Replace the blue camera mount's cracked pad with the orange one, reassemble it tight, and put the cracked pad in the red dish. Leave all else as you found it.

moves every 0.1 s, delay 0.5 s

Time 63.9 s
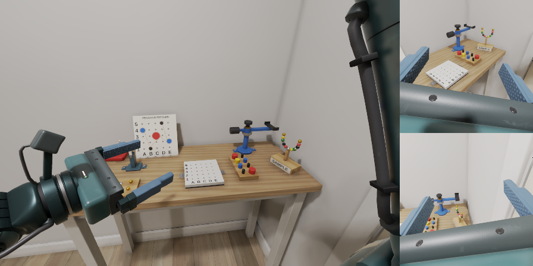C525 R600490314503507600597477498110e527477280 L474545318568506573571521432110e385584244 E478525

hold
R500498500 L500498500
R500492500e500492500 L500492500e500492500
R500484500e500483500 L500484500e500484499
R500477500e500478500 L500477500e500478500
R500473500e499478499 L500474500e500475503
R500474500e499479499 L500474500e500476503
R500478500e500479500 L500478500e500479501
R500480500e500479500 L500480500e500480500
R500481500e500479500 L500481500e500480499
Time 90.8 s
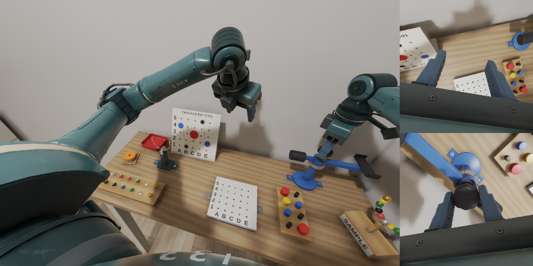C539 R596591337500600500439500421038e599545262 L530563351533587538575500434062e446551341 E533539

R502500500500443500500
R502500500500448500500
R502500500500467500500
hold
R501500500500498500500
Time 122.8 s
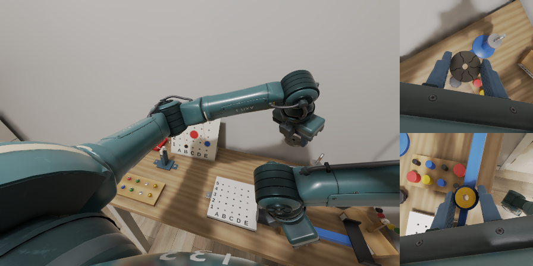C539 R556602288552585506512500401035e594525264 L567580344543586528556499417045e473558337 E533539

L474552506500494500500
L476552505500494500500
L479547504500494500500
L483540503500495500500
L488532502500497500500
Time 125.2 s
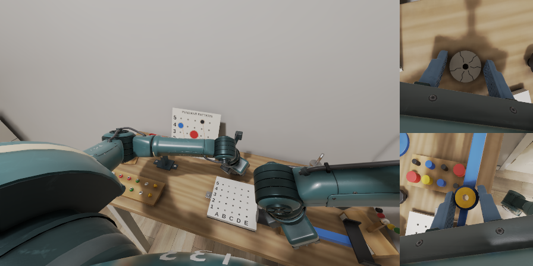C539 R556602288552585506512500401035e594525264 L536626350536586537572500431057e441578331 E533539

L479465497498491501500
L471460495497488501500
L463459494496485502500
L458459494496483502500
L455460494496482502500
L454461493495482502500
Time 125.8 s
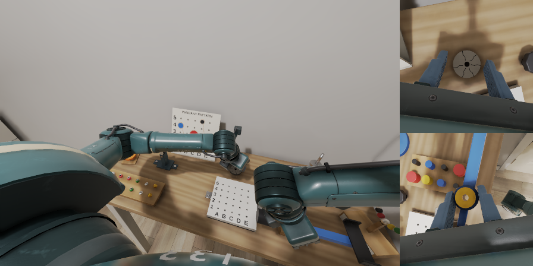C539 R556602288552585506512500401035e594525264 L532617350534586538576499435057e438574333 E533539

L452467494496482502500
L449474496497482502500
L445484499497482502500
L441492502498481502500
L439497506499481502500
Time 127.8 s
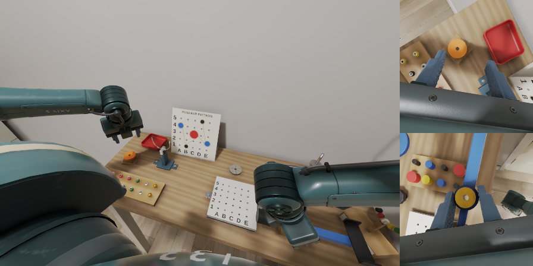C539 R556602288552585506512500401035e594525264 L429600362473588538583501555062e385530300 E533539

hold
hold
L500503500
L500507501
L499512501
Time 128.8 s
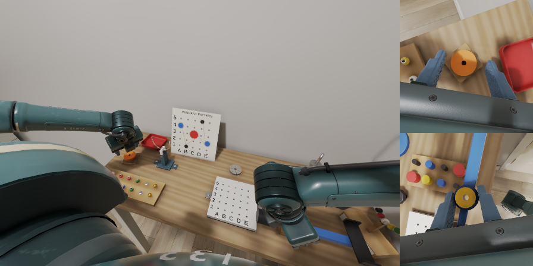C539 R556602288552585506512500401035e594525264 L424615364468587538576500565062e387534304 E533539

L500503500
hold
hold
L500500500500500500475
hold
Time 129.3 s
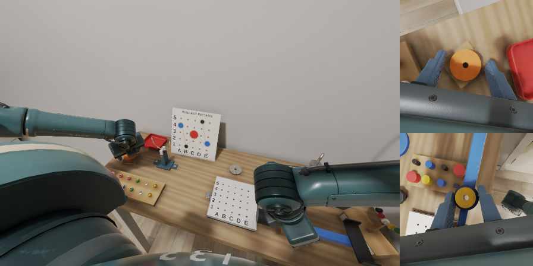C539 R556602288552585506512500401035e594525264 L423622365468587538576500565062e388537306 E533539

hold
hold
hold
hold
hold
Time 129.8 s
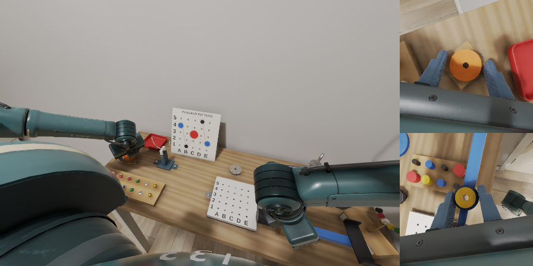C539 R556602288552585506512500401035e594525264 L423622365468587538576500565049e388537306 E533539

hold
L500495500
L501488500
L505477499500503500500
L509467497500506500500
L514458495500509500500
L518452494500512500500
L521449493500514500500
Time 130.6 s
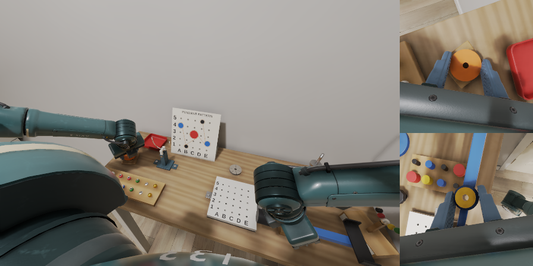C539 R556602288552585506512500401035e594525264 L424620365468587538576500565046e388536305 E533539

L523449493500514500500
L525452493499514500500e497502495
L529457492499515500500
L536468490500515500500
L543479488500515500500
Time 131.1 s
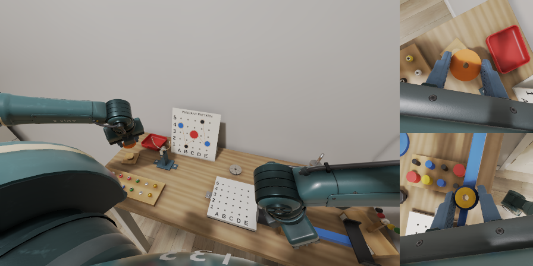C539 R556602288552585506512500401035e594525264 L432597362475586544587500549046e385529299 E533539

L550489486500515500500
L554497485500515500500
L556500485500515500500
L557500485500515500500
L557500485500515499500e550527539
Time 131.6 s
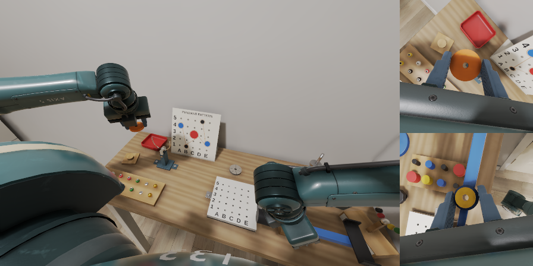C539 R556602288552585506512500401035e594525264 L447578358486587548596500527046e385531300 E533539

L558501484500515499500e550512534
L558500484500515500500e548499531
L557500484500515500500e548490526
L557500485500515499500e546485521
L558500487500515499500e547486517
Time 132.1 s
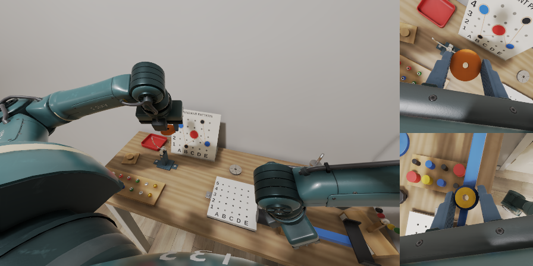C539 R556602288552585506512500401035e594525264 L479576349502587550600500496046e407552326 E533539

L558500489500515500500e550493513
L558500491500515500500e548499509
L558501493499515499500e545500505
L558500495499515499500e545501501
L558501496500515499500e542501499
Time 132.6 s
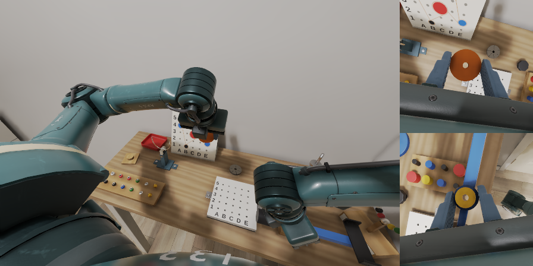C539 R556602288552585506512500401035e594525264 L511576341515587548595500469046e434547339 E533539

L559503496500515499500
L558505498500515499500
L558505500500515499500
L558506501500515499500
L558506501500515499500
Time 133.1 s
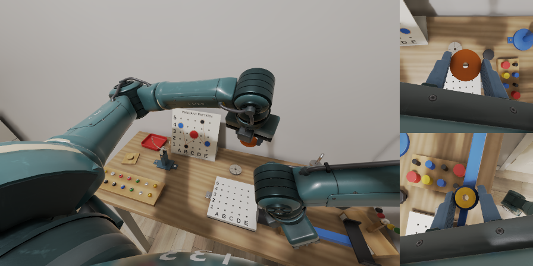C539 R556602288552585506512500401035e594525264 L542576337527587541583501444046e459547341 E533539

L558507501500515499500
L556507501500515499500
L549509501500513499500
L540511502499510499500
L527513502499507499500
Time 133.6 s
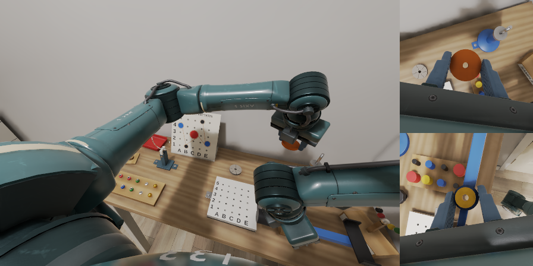C539 R556602288552585506512500401035e594525264 L573579336537587532564501424046e481547336 E533539

L516513501500504499500
L506510501500502499500
L501507501
L499504501
hold
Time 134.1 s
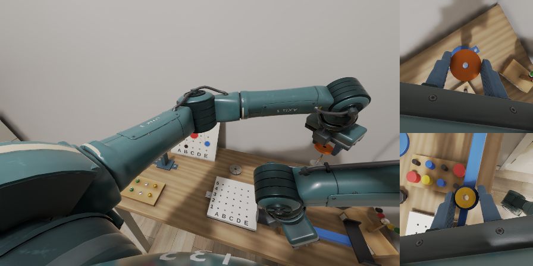C539 R556602288552585506512500401035e594525264 L597584336544587523547500412046e499548327 E533539

L500500500
hold
hold
L500502501
L499503502
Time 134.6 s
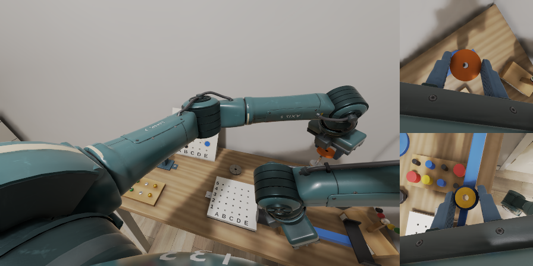C539 R556602288552585506512500401035e594525264 L599588337545587523545500411046e500549326 E533539

L499505502
L499505501
L500506500
L500505500
L500505500
L500505500
L500506500
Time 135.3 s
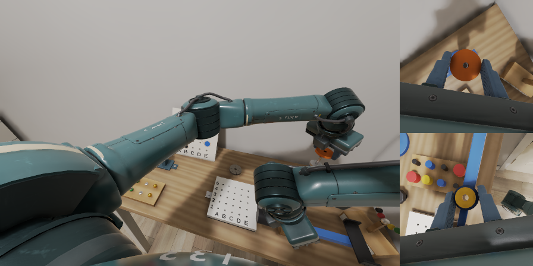C539 R556602288552585506512500401035e594525264 L599590337545587522545500411046e499550326 E533539

L500506500
L500506500
L500505500
L500507500
L500500500500500500500
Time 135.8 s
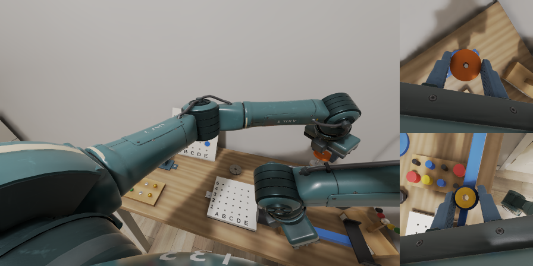C539 R556602288552585506512500401035e594525264 L599592337545587522545500411046e499552326 E533539

hold
hold
hold
hold
hold
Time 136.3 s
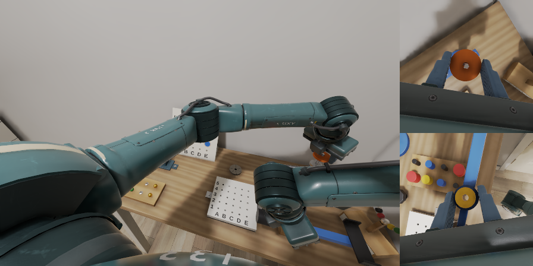C539 R556602288552585506512500401035e594525264 L599593338545586523545500411046e499552326 E533539

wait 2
L499501499
L499502499
L500504500
L500505500
L500506500
L500506500
L500506500
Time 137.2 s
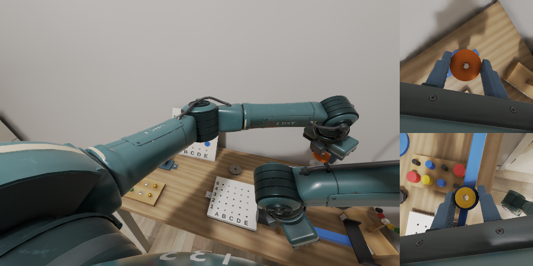C539 R556602288552585506512500401035e594525264 L599593337545586523545500411046e499552326 E533539

L500505499
L500505499
L500505500
L500506500
L500506500
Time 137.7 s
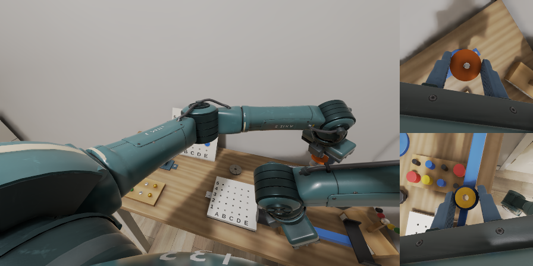C539 R556602288552585506512500401035e594525264 L598596337545586523545500411046e499554326 E533539

L500505500
L500505500
L500506500
L500506500
L500505500
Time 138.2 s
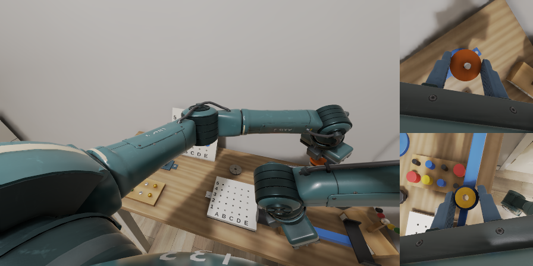C539 R556602288552585506512500401035e594525264 L599599337545586523545500411046e499556326 E533539

L500506500
L499506500499500501500
hold
hold
L500500500500500500500
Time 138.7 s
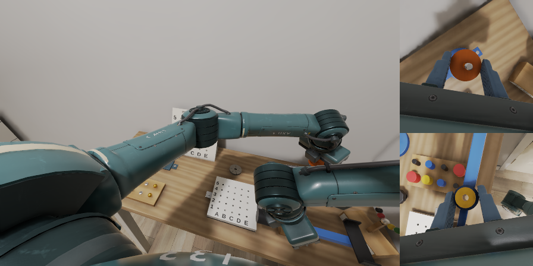C539 R556602288552585506512500401035e594525264 L599602337545586523545500411046e499557326 E533539

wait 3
L500501500500500500512
hold
L500500500
hold
hold
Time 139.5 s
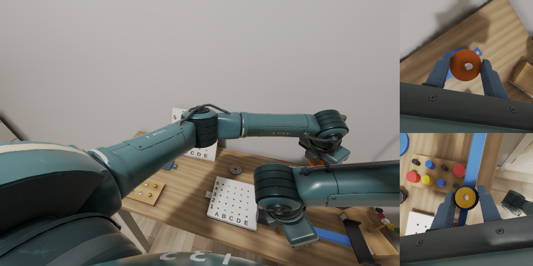C539 R556602288552585506512500401035e594525264 L599601337546586523545500411046e498556326 E533539

L500498500
L500495500499500501500
L500484499
L499472500
L496464501500499500500
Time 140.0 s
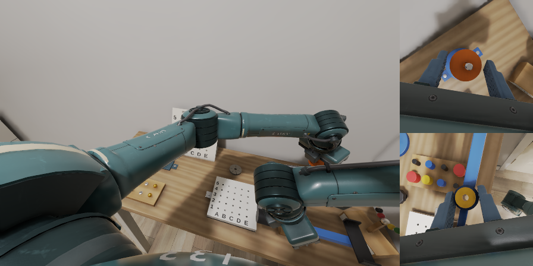C539 R556602288552585506512500401035e594525264 L599602337546586523545500411058e498557326 E533539

L491463503500498500504
L480467507500496500500
R500499500 L468473511500494500500
R501496502 L457481514500492500500
R503493504 L450485516500491501500
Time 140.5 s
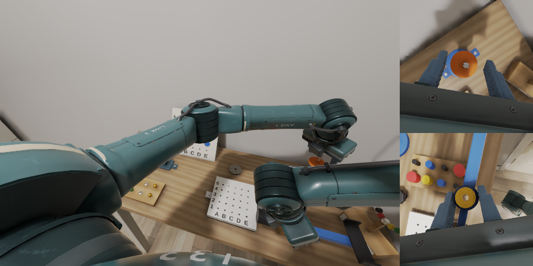C539 R556602288552585506512500401035e594525264 L598591337545587523546500411058e499551327 E533539

R507488508 L445488517500490501500
R510482512 L443489518500489501500
R514476517 L443489518500489500500
R517472520 L444489517499490500500
R521471525 L443489517499490501500
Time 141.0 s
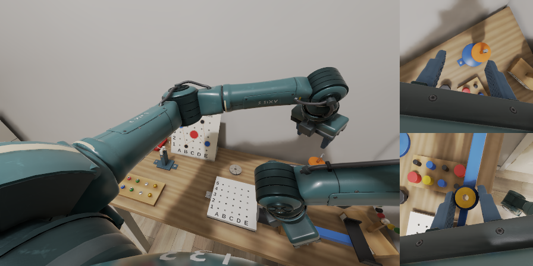C539 R557601288552585506512500401035e594524263 L580578343542586528556500417062e484546336 E533539

R525473529 L443489518500489501500
R527478533 L443489518500489501500
R529483534e502495496 L444489518499489501500
R531490536e499498500 L449490516499491501500
R532495538e498503503 L456491513500492500500
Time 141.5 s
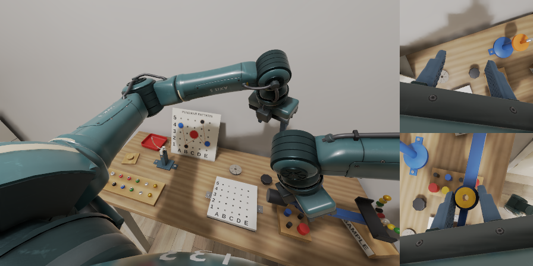C539 R565588298552585506512500401035e598518258 L549571352536586535570500429062e458545342 E533539

R532498538e496507507 L469494509500494500500
R532500538e494509509 L480496506500496501500
R529503534e492509510 L490498503500498501500
R524506528
R518507523
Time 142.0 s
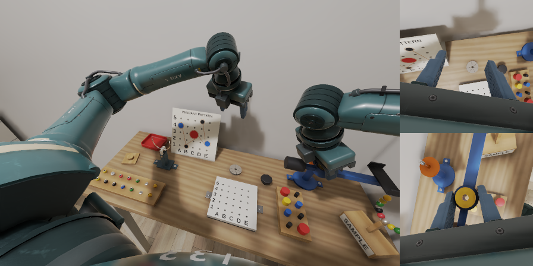C539 R581581317552585505511499401035e599517257 L521565361529587541582500443062e435543340 E533539

R513509517 L500500500
R508509510
R504509505
R501507502
R500505501
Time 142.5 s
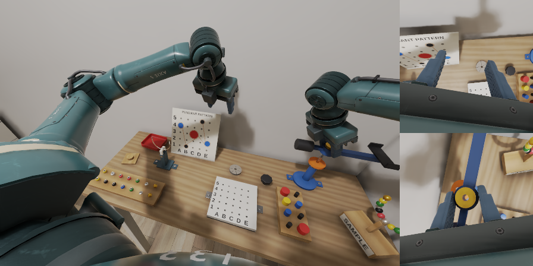C539 R594582332552585505511499401035e596521261 L516564362527587542584500446062e431542339 E533539

hold
hold
L500500500
hold
hold
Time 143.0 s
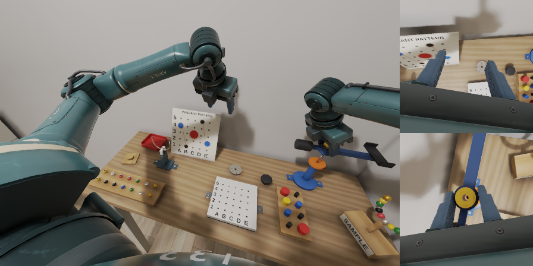C539 R598587337552585506512500401035e594526263 L516564362526587542584500446062e431542339 E533539

R500501499
R500502499
R500504500
R500504500
R499504500
R499504500
R500505500
R500505500
R500504500
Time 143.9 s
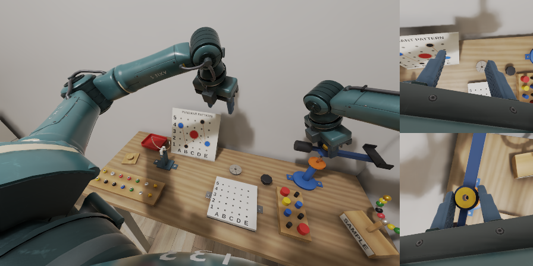C539 R598588337552585506512500401035e594527264 L516564362526587542584500446062e431542339 E533539

R500504500
R500505500
R500505500
R499504500
R499504500
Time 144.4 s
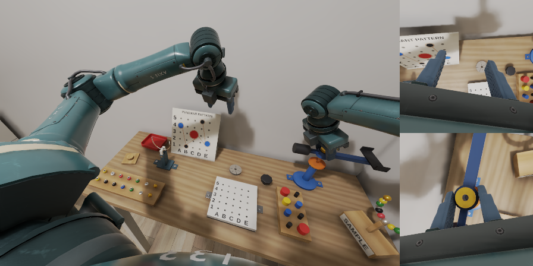C539 R598591336552585506512500401035e594528264 L516564362526587542584500446062e431542339 E533539

R500505500
R500505500
R500504500
R500504499
R500505499
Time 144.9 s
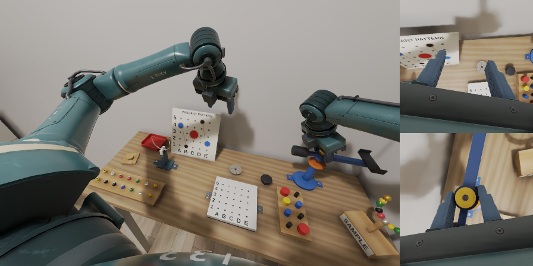C539 R598594337552585506512500401035e594530264 L516564362526587542584500446062e431542339 E533539

R500505500
R500504500
R500504500
R500505500
R500504500
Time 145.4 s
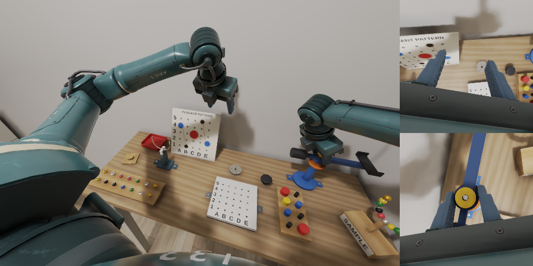C539 R598597336552585506512500401035e594531264 L516564362526587542584500446062e431542339 E533539

R499505500
hold
hold
R500500500
hold
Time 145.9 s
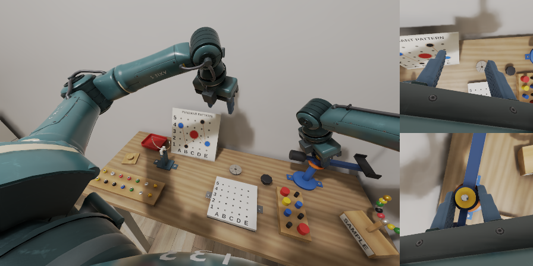C539 R598599337552585506512500401035e594533265 L516564363527587542584500446062e431542339 E533539

hold
hold
R500500500500500500513
hold
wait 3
R500499500
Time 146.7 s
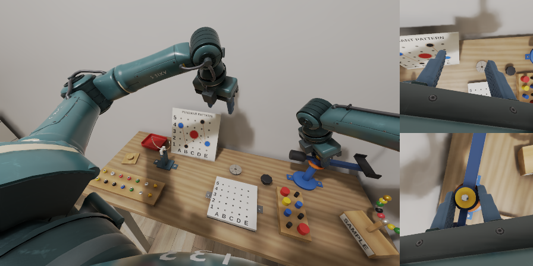C539 R598598337552585506512500401035e594532265 L516564362526587542584500446062e431542339 E533539

R500496500
R499487500
R499476500
R494470500500501502500
R485471499501502504506
R472477498501503507500
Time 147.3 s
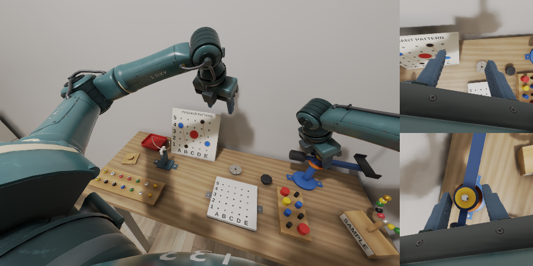C539 R598598337552585506512500401048e594532265 L516564362526587542584500446062e431542339 E533539

R459486498501504510500
R450496498501506512500e488496507
R446504497501507514500
R451514497500507515500
R461526498500507515500
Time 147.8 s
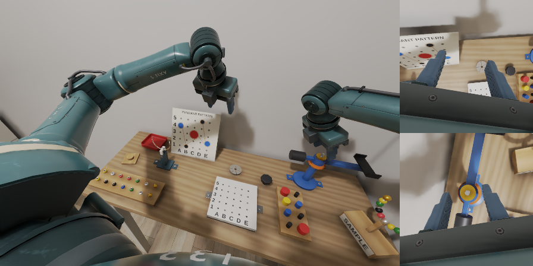C539 R593585336549587506510501400053e594526264 L516564362526587542584500446062e431542339 E533539

R472539499500508515500
R481549499500508515500
R488551499499507513500e505531499
R492546499500506511500
R495535499500504508500
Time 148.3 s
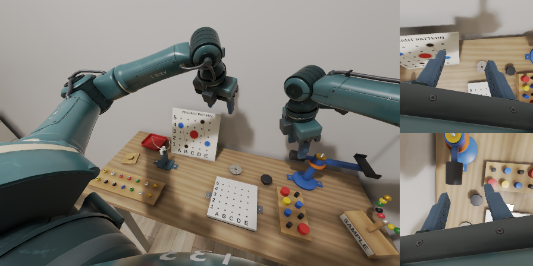C539 R570586335529596503499504400054e590527267 L516564362527587542584500446062e431542339 E533539

R498524499500502505500
R499512500
R499504500500500501500
hold
hold
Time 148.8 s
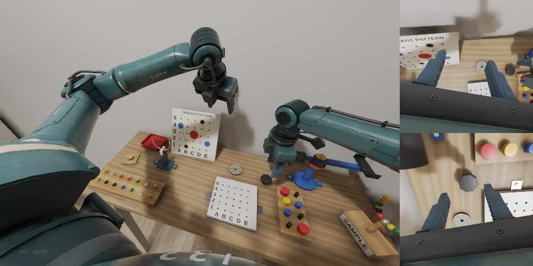C539 R559612334504600500484501401054e591545267 L516564362527587542584500446062e431542339 E533539

R500500500
R501503500
R501507500
R501511500
R500514500
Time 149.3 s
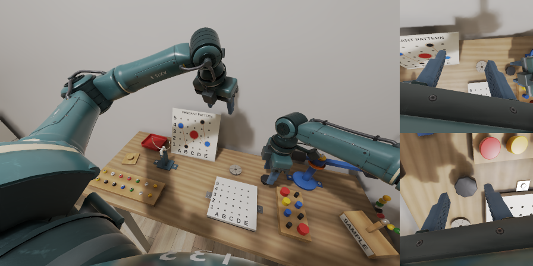C539 R558616334500600500483500401054e591548267 L516564362526587542584500446062e431542339 E533539

R500515500
R500514500
R500510500
R500506500
hold
R500501500
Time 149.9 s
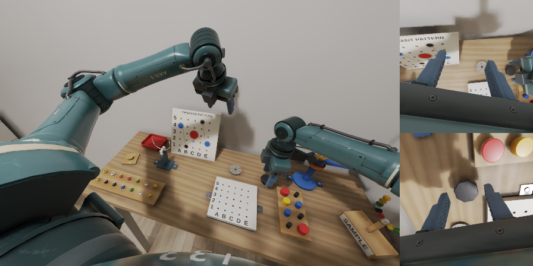C539 R559621334500600500483500401054e590551267 L516564362526587542584500446062e431542339 E533539

R500501500500500500475
hold
R500500500
hold
hold
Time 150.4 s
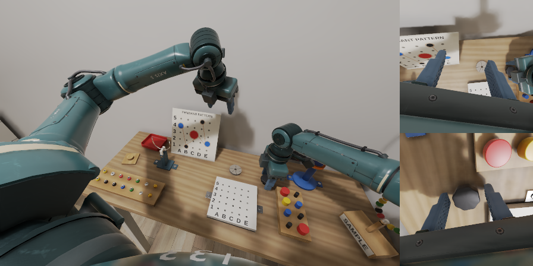C539 R559625334500600500483500401054e589553267 L516564362526587542584500446062e431542339 E533539

hold
hold
hold
R500494500
R500487500500501500500
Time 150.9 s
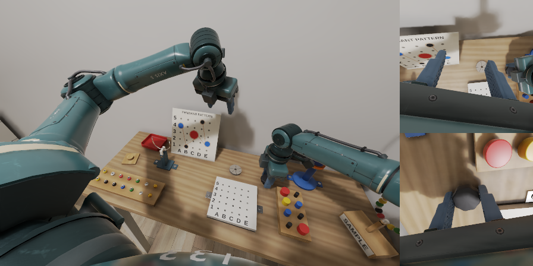C539 R559625334500600500483500401038e589553267 L516564362526587542584500446062e431542339 E533539

R501476500500503500500e504484500
R503465500500504500500e506478499
R504454501500506500500e507473497
R505446501500509500500
R507444501500510500500
R510447501499510500500
R518457501499511500500
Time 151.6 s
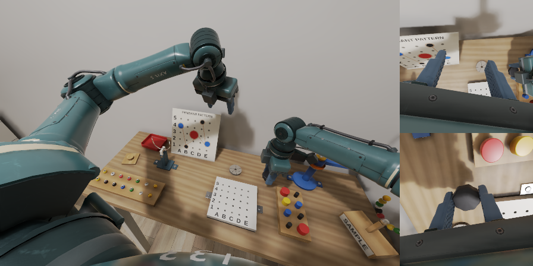C539 R559616334500600500480500402038e591547267 L516565362527587542584500446062e431542339 E533539

R529468503500511500500
R542481504500511500500
R550491505500510500500e508495493
R550498505500509500500e506498494
R544500505500508500500e503501496
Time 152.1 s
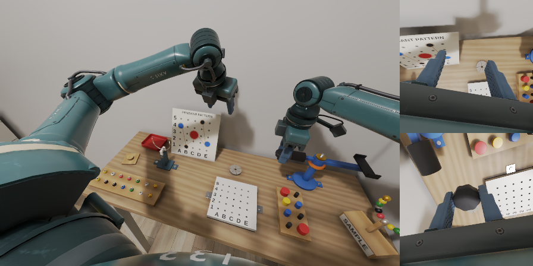C539 R565588335500600500462500407038e594533265 L516565362527587542584500446062e431542339 E533539

R532501503500506499500
R520500502500504499500
R510500501
hold
hold
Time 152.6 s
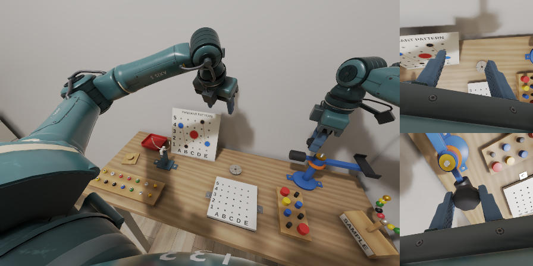C539 R589582337499600500446499416038e597531262 L516564362526587542584500446062e431542339 E533539

hold
R500501500
R501503499
R502504498
R503504498
R503504498
R502505498
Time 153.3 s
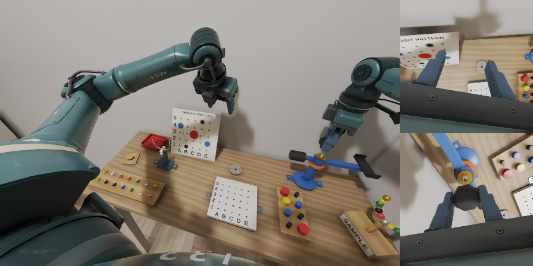C539 R594583338500600500443500418038e597532263 L516564362526587542584500446062e431542339 E533539

R502505498
R503505498
R502504499
R501505500
R500505500
